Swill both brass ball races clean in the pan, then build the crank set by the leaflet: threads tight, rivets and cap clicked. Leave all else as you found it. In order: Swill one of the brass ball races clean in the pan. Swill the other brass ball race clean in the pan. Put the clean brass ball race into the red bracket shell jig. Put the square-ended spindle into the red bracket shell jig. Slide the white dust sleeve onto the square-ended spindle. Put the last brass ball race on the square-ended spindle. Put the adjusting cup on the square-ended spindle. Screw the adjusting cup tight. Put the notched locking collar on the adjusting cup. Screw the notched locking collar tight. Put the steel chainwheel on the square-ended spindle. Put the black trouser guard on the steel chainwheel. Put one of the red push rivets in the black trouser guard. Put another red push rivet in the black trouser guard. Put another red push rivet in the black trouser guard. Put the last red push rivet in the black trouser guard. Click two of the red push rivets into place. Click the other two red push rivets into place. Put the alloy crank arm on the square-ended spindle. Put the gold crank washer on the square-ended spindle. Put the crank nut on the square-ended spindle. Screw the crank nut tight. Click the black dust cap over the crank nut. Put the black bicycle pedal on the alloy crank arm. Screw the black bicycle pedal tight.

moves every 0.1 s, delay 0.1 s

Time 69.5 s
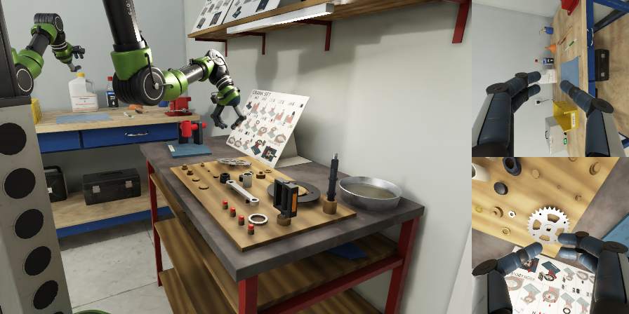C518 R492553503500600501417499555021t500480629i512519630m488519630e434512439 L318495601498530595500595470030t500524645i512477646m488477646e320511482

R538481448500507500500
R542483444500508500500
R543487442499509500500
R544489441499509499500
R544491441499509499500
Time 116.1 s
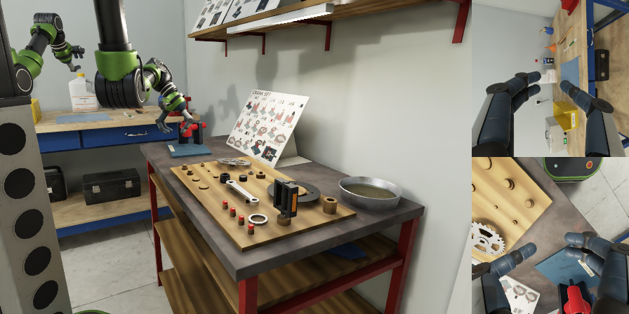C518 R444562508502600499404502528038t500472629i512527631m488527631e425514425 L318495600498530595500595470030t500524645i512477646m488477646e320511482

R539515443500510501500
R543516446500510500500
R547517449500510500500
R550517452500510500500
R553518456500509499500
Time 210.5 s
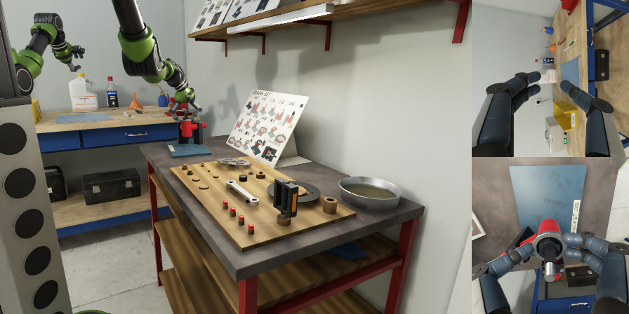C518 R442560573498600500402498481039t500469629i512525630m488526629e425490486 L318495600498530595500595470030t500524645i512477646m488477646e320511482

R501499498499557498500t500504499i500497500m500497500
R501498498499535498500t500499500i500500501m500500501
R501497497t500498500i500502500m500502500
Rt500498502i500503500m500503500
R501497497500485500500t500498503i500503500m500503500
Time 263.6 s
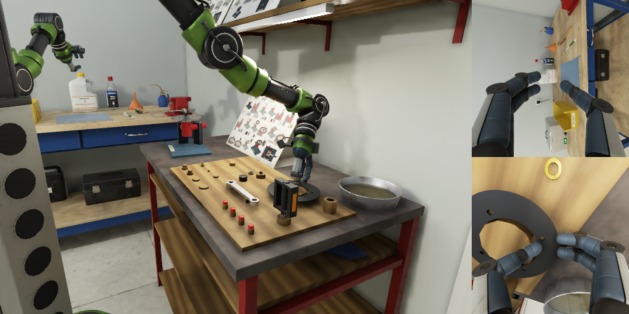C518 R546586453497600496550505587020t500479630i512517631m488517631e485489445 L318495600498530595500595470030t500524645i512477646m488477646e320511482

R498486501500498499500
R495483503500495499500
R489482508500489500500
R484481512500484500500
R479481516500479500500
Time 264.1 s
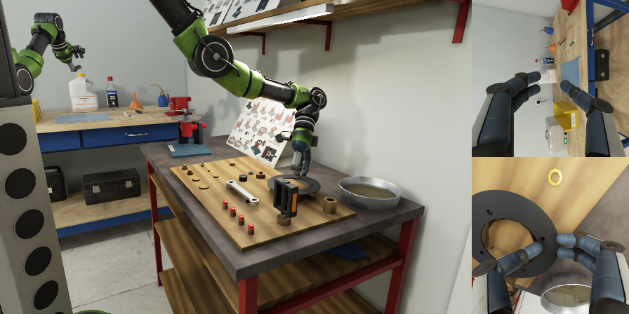C518 R544580455498600496541505591020t500479630i512517631m488517631e476496444 L318495600498530595500595470030t500524645i512477646m488477646e320511482

R476482519500477500500
R474482521500475500500
R472482523500475500500
R469482526500475500500
R466481529500475500500
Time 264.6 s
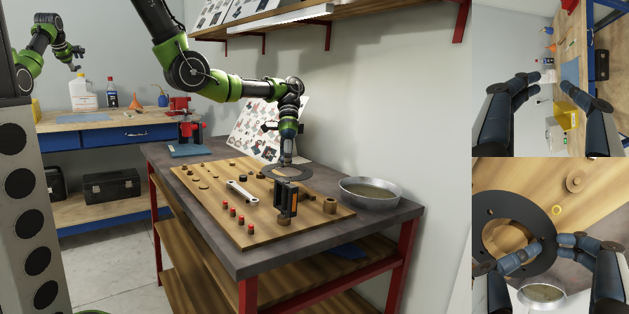C518 R534572464500600495509505600020t500479630i512517631m488517631e461505443 L318495600498530595500595470030t500524645i512477646m488477646e320511482

R465481530500475500500
R464482531500475500500
R464483531500475500500
R464483532500475500500
R464483532500475500500
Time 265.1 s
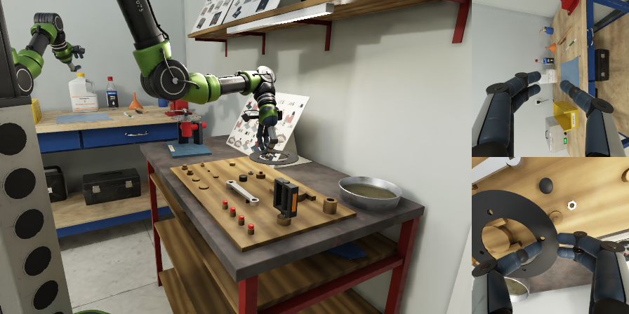C518 R520565477502600495473505596020t500479630i512517631m488517631e448509442 L318495600498530595500595470030t500524645i512477646m488477646e320511482

R463483532500474500500
R463483532500475500500
R462483533500475500500
R462484533500475500500
R462484533500475500500
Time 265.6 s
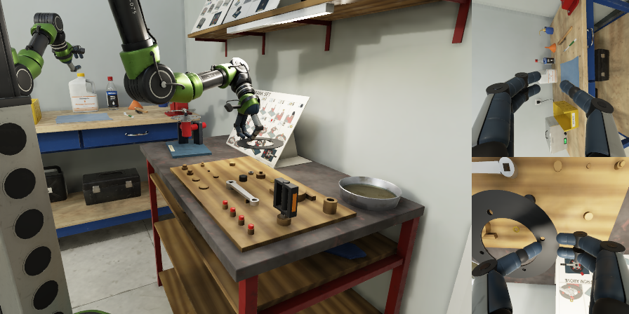C518 R505559491504600496441506581020t500479630i512517631m488517631e439511441 L318495600498530595500595470030t500524645i512477646m488477646e320511482

R462485533500475501500
R462485533501475501500
R462485533501475501500
R462485533501475500500
R462486533500474500500
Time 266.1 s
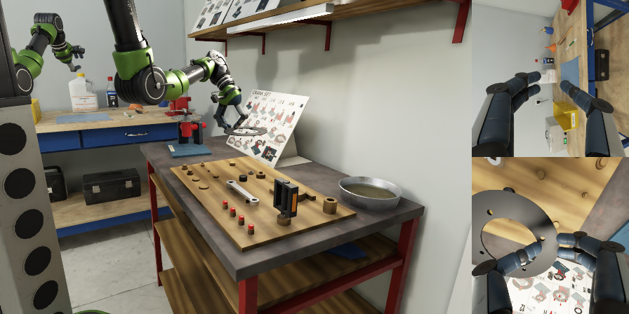C518 R490553506505600497417505555020t500479630i512517631m488517631e434512441 L318495600498530595500595470030t500524645i512477646m488477646e320511482

R462486533500474500500
R463486534500475501500
R463486534501475501500
R463487533501475501500m500491495
R462488533501475500500
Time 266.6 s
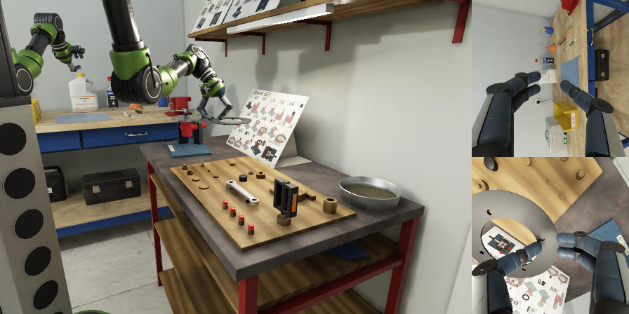C518 R475547520505600499403505522020t500479630i512517631m488517631e431511444 L318495600498530595500595470030t500524645i512477646m488477646e320511482

R462488533500475500500
R462488533500475500500
R463488533500475501500
R463489533501475501500
R463490533501475501500
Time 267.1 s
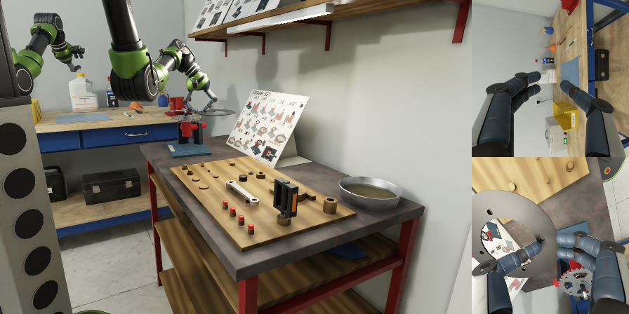C518 R460543534505600500401505487020t500479630i512517631m488516631e429510449 L318495600498530595500595470030t500524645i512477646m488477646e320511482

R462491533501474500500
R463491532500475500500
R463492532500475500500
R463493533500475500500
R463496533501475501500
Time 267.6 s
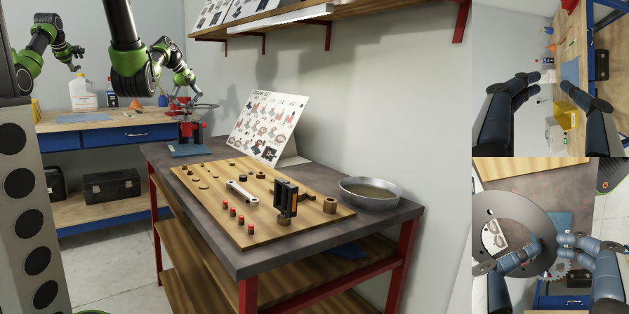C518 R445540548505600501412505453020t500479630i512517631m488516631e426508456 L318495600498530595500595470030t500524645i512477646m488477646e320511482

R464498532501475501500
R467502529501477501500
R473507524501481500500
R480512517501486500500
R488510510
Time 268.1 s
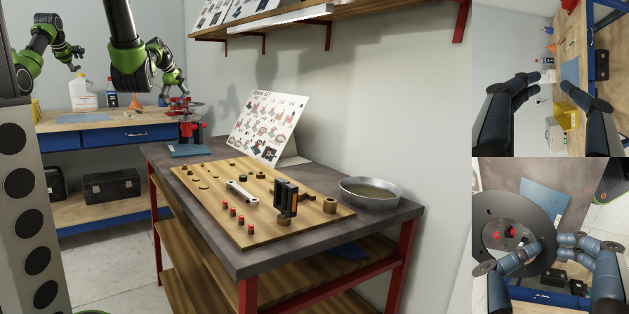C518 R433541561504600503430505429020t500479630i512517631m488516631e423506462 L318495601498530595500595470030t500524645i512477646m488477646e320511482

R495506503500496501500
hold
hold
R501499499501500500500
hold
hold
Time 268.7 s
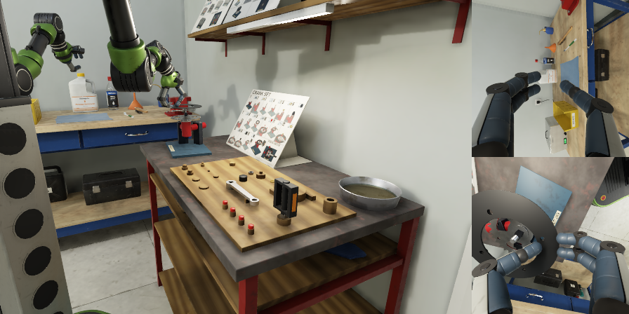C518 R431543562503600503432504426020t500479630i512517631m488516631e423506462 L318495600498530595500595470030t500524645i512477646m488477646e320511482

R501504499
R502510499500500499500
R502517499
R501520499
R500521499
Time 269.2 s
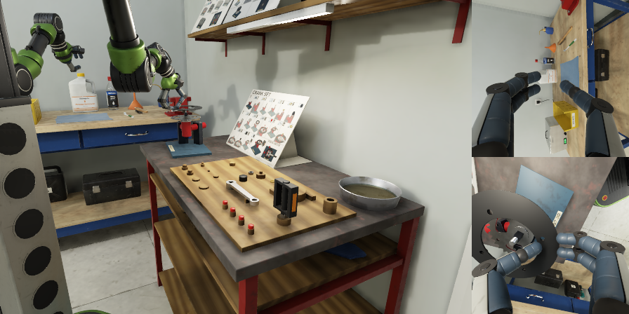C518 R432546562504600503432505426020t500479630i512517631m488516631e423506462 L318495600498530595500595470030t500524645i512477646m488477646e320511482

R500519499501500500500
R501513499
hold
hold
hold
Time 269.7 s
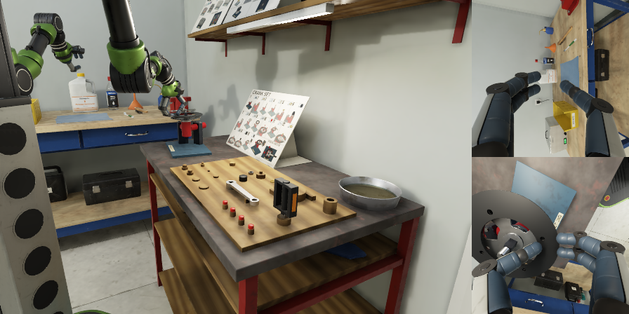C518 R432553562504600504433505426020t500479630i512517631m488516631e423506461 L318495600498530595500595470030t500524645i512477646m488477646e320511482

hold
R500500498
R500502498
R500503498
R500503498t500509496i500494498m500493496
R500501499499499500500t500503499i500498499m500497499
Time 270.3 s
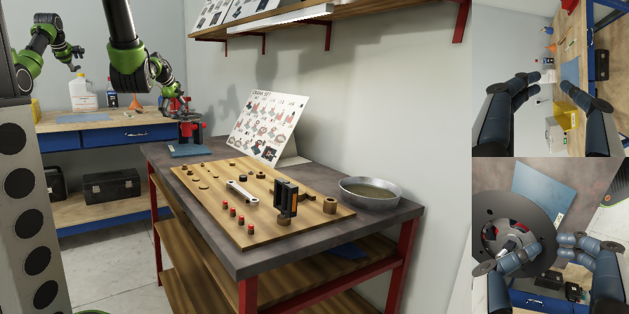C518 R432554562504600504433505426020t500479630i512517631m488516631e423506460 L318495600498530595500595470030t500524645i512477646m488477646e320511482

Rt500499500i500501500m500501500
Rt500498500i500502500m500503500
R501500498500500500500t500496500i500504500m500504500
R501500498t500498500i500505500m500505500
hold
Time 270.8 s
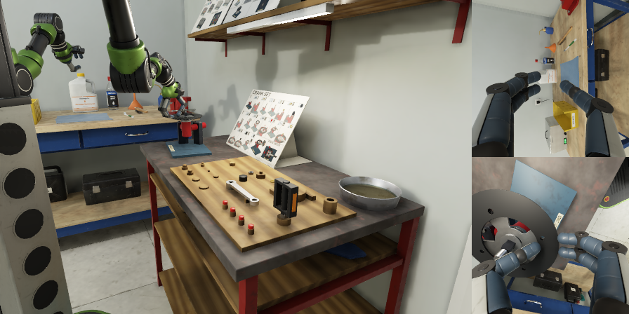C518 R432554562504600503433505426027t500476630i512520631m488520631e423506461 L318495600498530595500595470030t500524645i512477646m488477646e320511482

hold
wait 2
R502491494500502500500
R505484488500505500500i500500499
R510482475500512500500
R515485464500518500500t500505500i500495500m500495500
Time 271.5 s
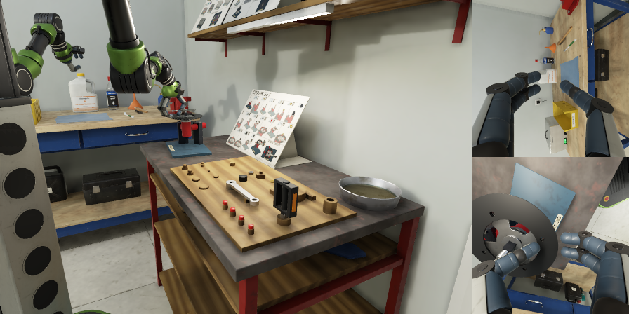C518 R432551560504600503431505428029t500476630i512522631m488522631e423507459 L318495601498530595500595470030t500524645i512477646m488477646e320511482

R519491454500522501500t500503498i500498499m500498499
R521495451500524501500t500506497i500496499m500496498
R522500450500525501500t500502499i500499499m500499499
R522502450499525500500t500504498i500497499m500497499
R521504450499526500500t500500502i500498501m500499501
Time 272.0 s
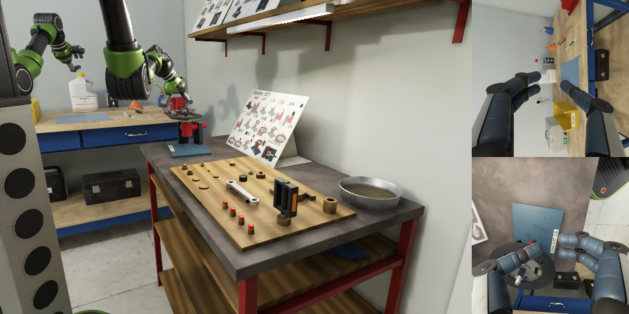C518 R440548542503600503412504453019t500482628i512518630m488518630e425511446 L318495600498530595500595470030t500524645i512477646m488477646e320511482

R521505449499525500500t500502500i500498500m500498500
R521507449499526500500t500498502i500501501m500501501
R521507449499525500500t500499501i500500501m500500501
R522508450499525500500
R521508450500525501500
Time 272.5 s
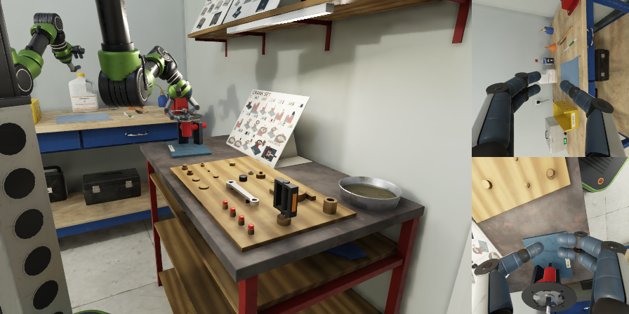C518 R448551522504600501401504487018t500482629i512517631m488517631e426513433 L318495600498530595500595470030t500524645i512477646m488477646e320511482

R522509450500525501500
R521509450500525500500
R521509450499525500500
R521510450499525500500
R521510450499525500500
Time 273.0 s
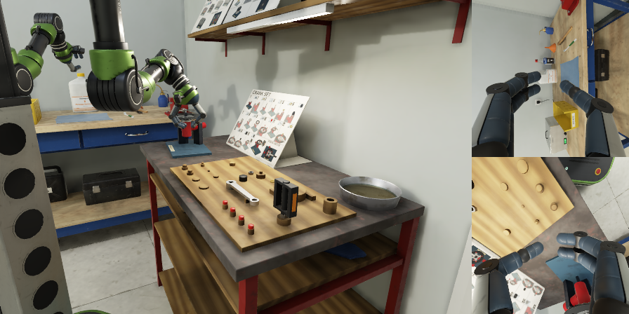C518 R456554501503600500403503522018t500482630i512517631m488517631e425514420 L318495600498530595500595470030t500524645i512477646m488477646e320511482

R521511450500525500500
R521511450500526500500
R521512450500526500500
R520512450500525500500
R520512450500525500500
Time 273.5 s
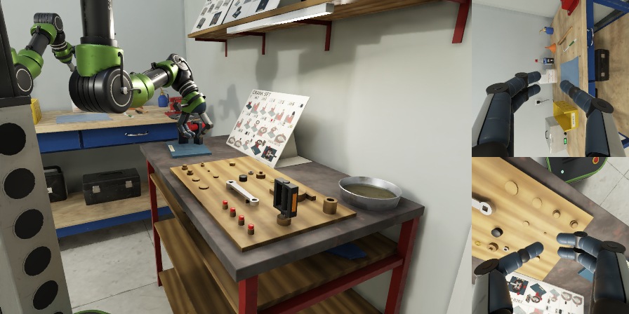C518 R465559481502600499417502555018t500482630i512517631m488517631e420512410 L318495600498530595500595470030t500524645i512477646m488477646e320511482

R520512450500525500500
R521513451500525500500
R521514451500525500500
R521514450500525500500
R521514450500525500500
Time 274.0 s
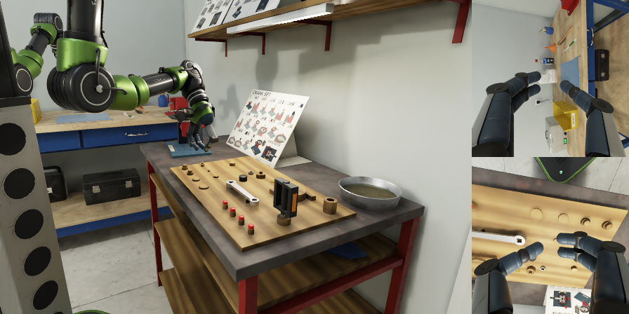C518 R473565461501600500441501581018t500482630i512517631m488517631e411511405 L318495600498530595500595470030t500524645i512477646m488477646e320511482

R520515450500525500500
R520516451500525500500
R521517450500524499500
R522518447499518499500
R523519447499510499500
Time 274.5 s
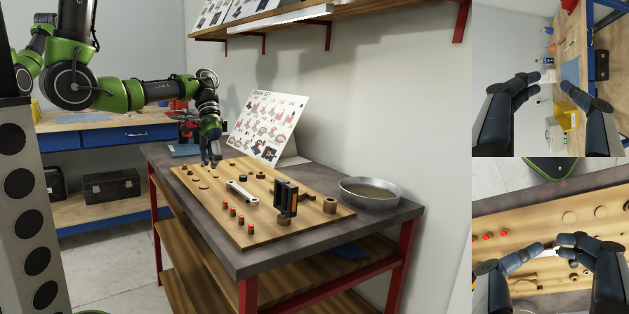C518 R481571441500600500472500596018t500482630i512517631m488517631e404510411 L318495600498530595500595470030t500524645i512477646m488477646e320511482

R519517456499497500500
R514513468500486500500
R509510477500478499500
R507508482499475499500
R506508483499475499500
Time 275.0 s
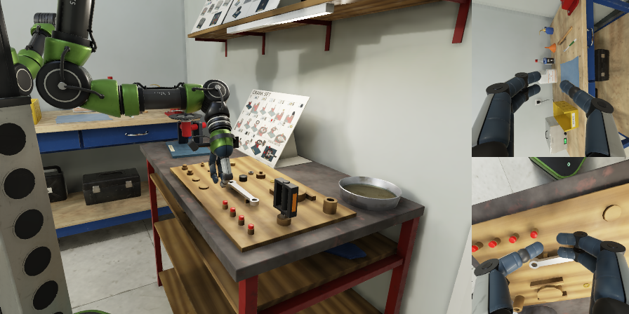C518 R487577426499600501463499593018t500482630i512517631m488517631e399510416 L318495600498530595500595470030t500524645i512477646m488477646e320511482

R506509485499476499500
R506511485500482499500
R505513487500488499500
R504510491
hold
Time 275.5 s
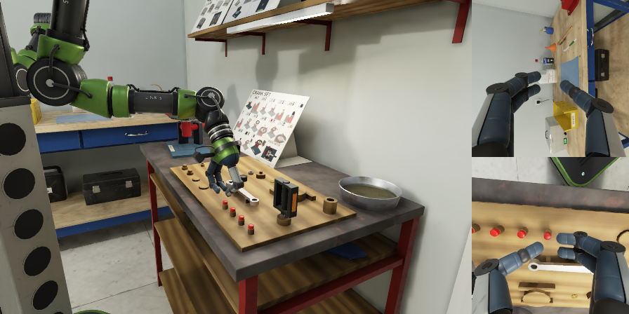C518 R489581421500600500440500580018t500482630i512517631m488517631e396509418 L318495600498530595500595470030t500524645i512477646m488477646e320511482

R501502498500499500500
hold
hold
hold
R500504498
R499508498
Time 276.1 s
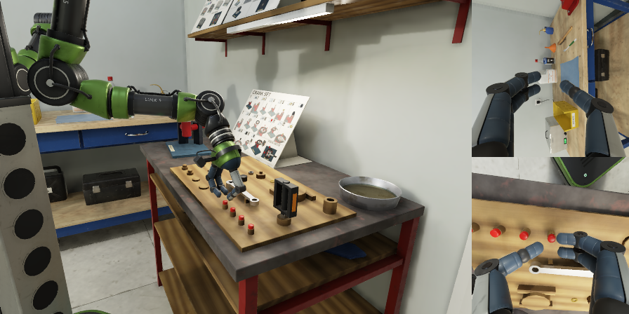C518 R490582420500600500439500579018t500482630i512517631m488517631e396509419 L318495600498530595500595470030t500524645i512477646m488477646e320511482

R499513498
R500514498
R500511499
hold
hold
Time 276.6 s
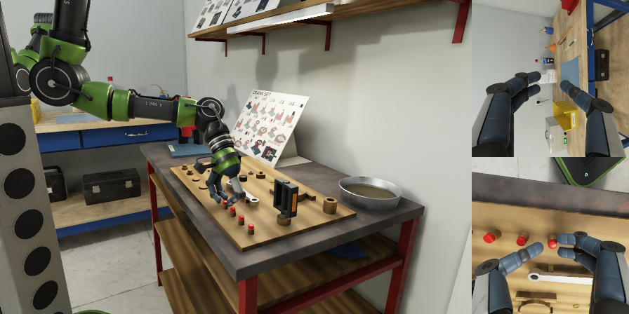C518 R490587420500600500439500579018t500482630i512517631m488517631e397509419 L318495600498530595500595470030t500524645i512477646m488477646e320511482

Rt500504500i500495500m500495500
Rt500505500
Rt500505500i500494500m500495500
Rt500505500i500494500m500494500
Rt500505500i500494500m500495500
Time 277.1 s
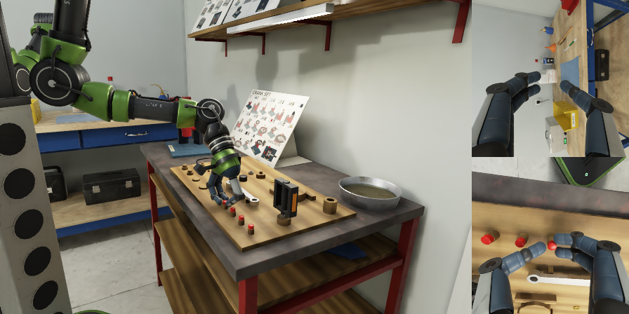C518 R489587420500600500439500579008t500487630i512511631m488512631e397509419 L318495600498530595500595470030t500524645i512477646m488477646e320511482

Rt500505500i500494500m500494500
Rt500501499i500498499m500499499
Rt500502498i500497498m500497498
Ri500497497
hold
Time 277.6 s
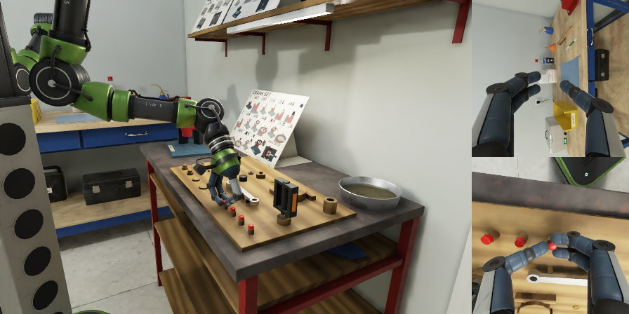C518 R489587420500600500439500579003t500489630i512509632m488510631e397509419 L318495600498530595500595470030t500524645i512477646m488477646e320511482

hold
R500495498
R500491498
R500486500500502500500
R499485504500505500500
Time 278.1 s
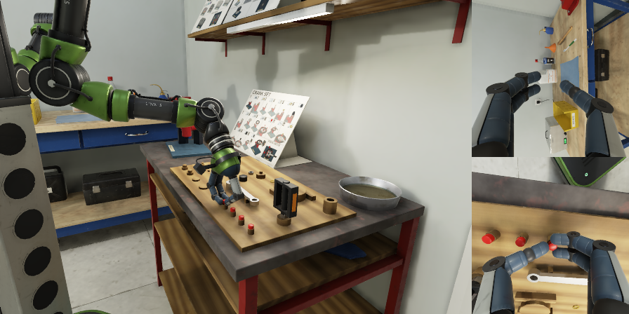C518 R489586420500600500439500579002t500490629i512508630m488509631e396509419 L318495600498530595500595470030t500524645i512477646m488477646e320511482

R497483512500511500500
R495482520500517500500
R493482527500522500500
R492483533500523500500
R489482540t500503499i500500501m500497498
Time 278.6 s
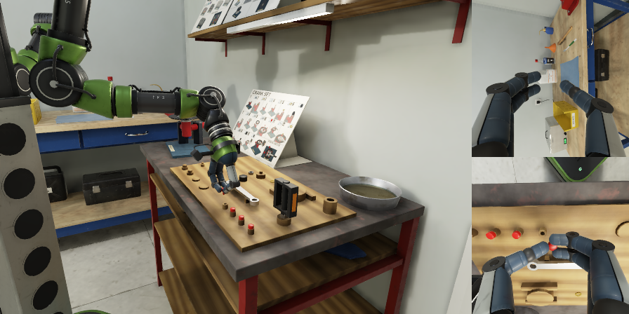C518 R488579426501600500455501589001t500490629i512507630m488509631e400510414 L318495600498530595500595470030t500524645i512477646m488477646e320511482

R488480548501505500500
R485479556501492501500
R483478562501482501500
R482478566500477501500
R482479568500475501500i500498499
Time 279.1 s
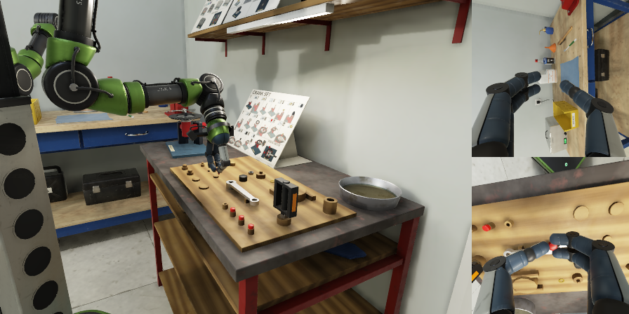C518 R483571448501600499454501589001t500490629i512508631m488509631e408511409 L318495600498530595500595470030t500524645i512477646m488477646e320511482

R482480568501474501500
R482481568501474501500
R481481568501474501500
R481482568501474501500
R481482569501474501500
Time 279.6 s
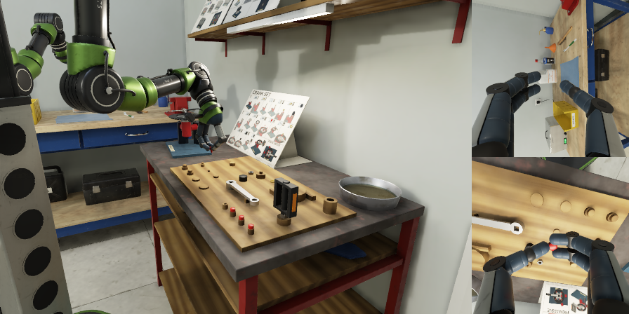C518 R476563475501600499426502567001t500490629i512507631m488509631e420513414 L318495600498530595500595470030t500524645i512477646m488477646e320511482

R482482569501474501500
R482483569500474501500
R482483568500474501500
R482484568501474501500
R482484568501474501500
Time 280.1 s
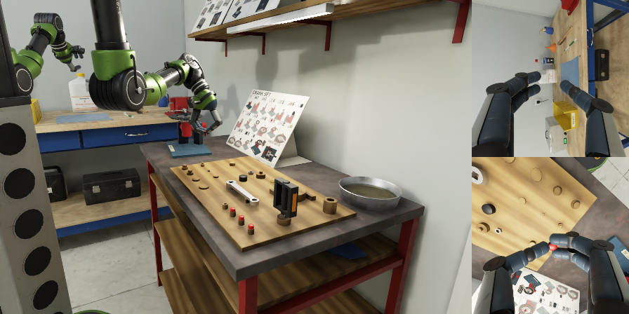C518 R469556504501600499407501536001t500490629i512507631m488509631e428513431 L318495600498530595500595470030t500524645i512477646m488477646e320511482

R482485568501475500500
R481485568501475500500
R481486568501475500500
R482487568501474501500
R482488568501474500500
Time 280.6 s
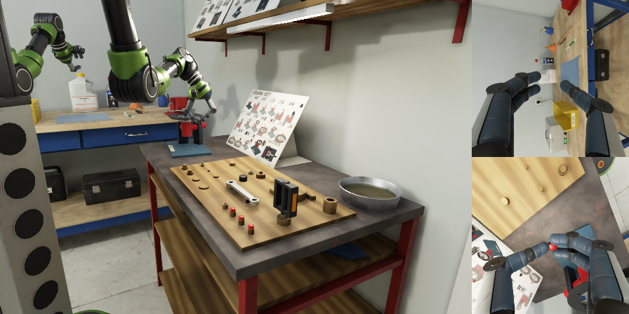C518 R462550532501600499400501502001t500490629i512507631m488509631e430510451 L318495600498530595500595470030t500524645i512477646m488477646e320511482

R482490568501475500500
R483493566501476500500
R484496562501477500500
R487501549501482500500
R491505534501487500500
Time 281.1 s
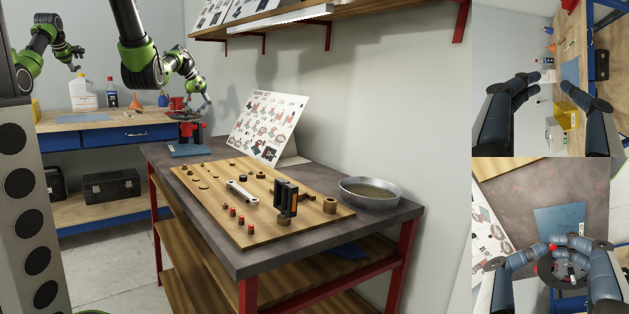C518 R456548560501600499405500467001t500490629i512507631m488509631e430501470 L318495600498530595500595470030t500524645i512477646m488477646e320511482

R495506518
hold
hold
hold
hold
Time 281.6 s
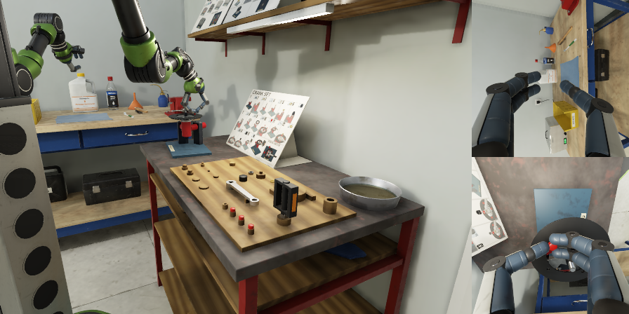C518 R454549567501600500409500460001t500490629i512507631m488509631e430499473 L318495600498530595500595470030t500524645i512477646m488477646e320511482

hold
R501501499
R501502498
R501504498
R501505498500500501500
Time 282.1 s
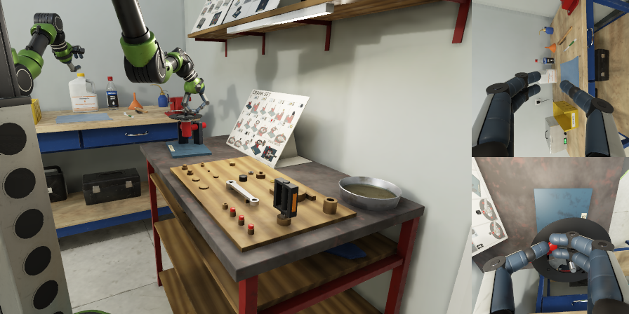C518 R454550567501600500408500460001t500490629i512507631m488509631e430500473 L318495600498530595500595470030t500524645i512477646m488477646e320511482

R501505498
R501505499
R501505499
R500506499
R500505498t500501499i500499499m500499499
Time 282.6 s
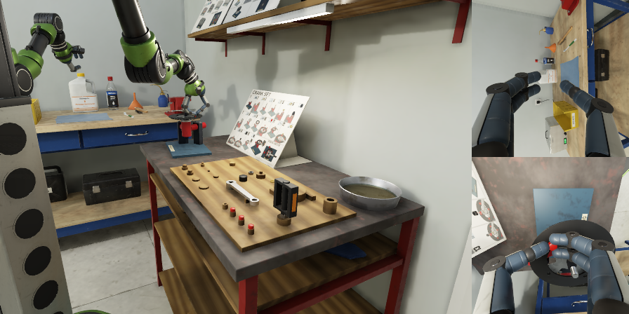C518 R454552567500600500408500460001t500490629i512507631m488509631e430500473 L318495600498530595500595470030t500524645i512477646m488477646e320511482

Rt500500499i500499500m500499500
Rt500498500i500502500m500501500
Rt500497500i500503500m500503500
Rt500496500i500505500m500504500
Rt500495500i500509500m500507500
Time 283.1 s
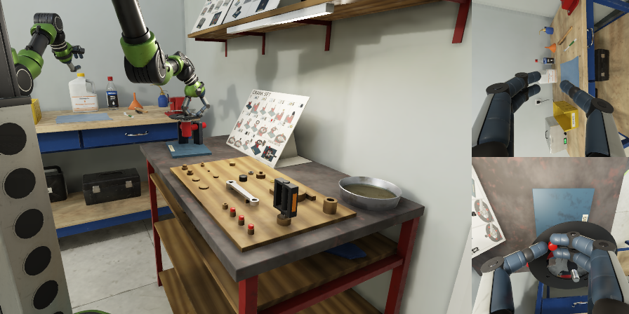C518 R454553566500600500408500460007t500487629i512510631m488512631e430500473 L318495600498530595500595470030t500524645i512477646m488477646e320511482

Ri500509500
Ri500505500
Ri500501500m500501499
Rm500499499
Ri500499500m500499500
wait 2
R502493493500502500500
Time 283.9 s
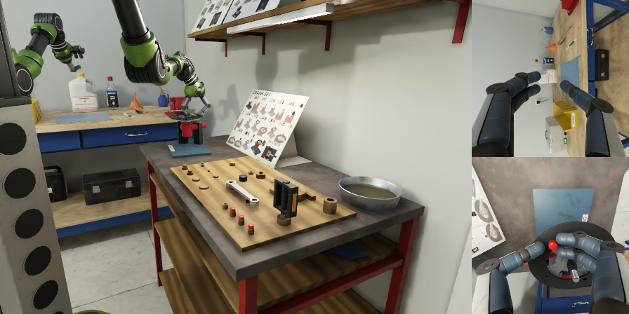C518 R454553566500600500408500460016t500483629i512516631m488516631e430500473 L318495600498530595500595470030t500524645i512477646m488477646e320511482

R505488483500504500500
R510486465500510500500
R515490448500516500500t500499500i500501500m500501500
R518495435500521500500
R519500429500524500500
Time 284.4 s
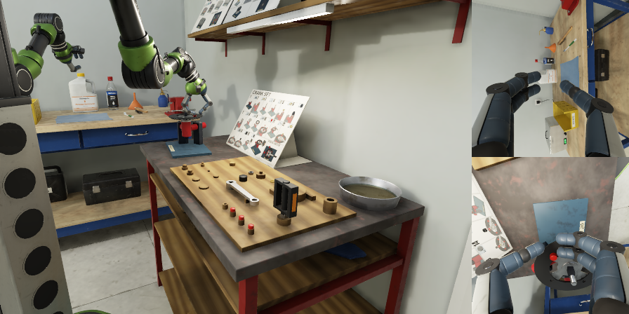C518 R458549553500600500403500474017t500482629i512517631m488517631e430505462 L318495601498530595500595470030t500524645i512477646m488477646e320511482

R520503427500524500500
R520505427499525500500
R520507427499525500500
R520508427499525500500
R520509427499525500500
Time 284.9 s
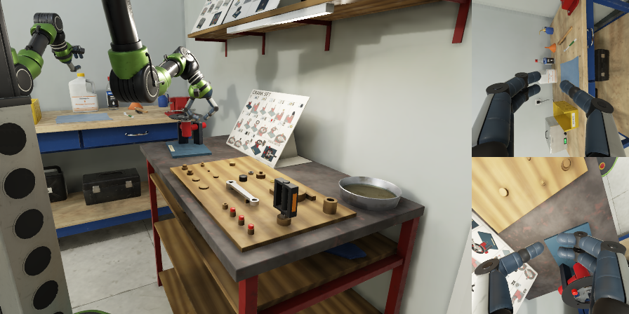C518 R466551523500600501400500508018t500482629i512517631m488517631e429512441 L318495600498530595500595470030t500524645i512477646m488477646e320511482

R519509427499525500500
R519510427499524500500
R519511427499524500500
R520512427499524500500
R520512428499525500500
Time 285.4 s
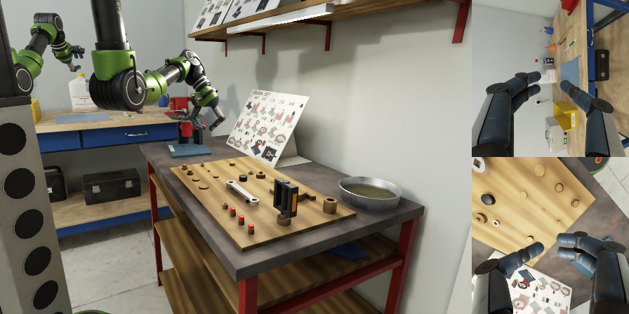C518 R473556494499600501409499541018t500482629i512517631m488517631e425514422 L318495600498530595500595470030t500524645i512477646m488477646e320511482

R519512428499525499500
R519513429500525499500
R519514428499524499500
R519515429499524500500
R519515429499524500500
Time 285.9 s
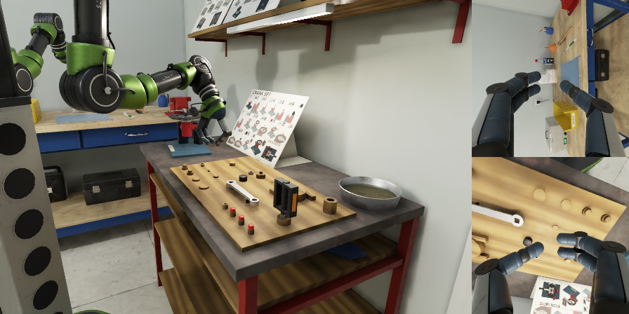C518 R481561465500600501429499570018t500482629i512517631m488517631e414512410 L318495600498530595500595470030t500524645i512477646m488477646e320511482

R519516429499525499500
R519517429499525499500
R519518430499523499500
R517518437499516500500
R515516446499506499500
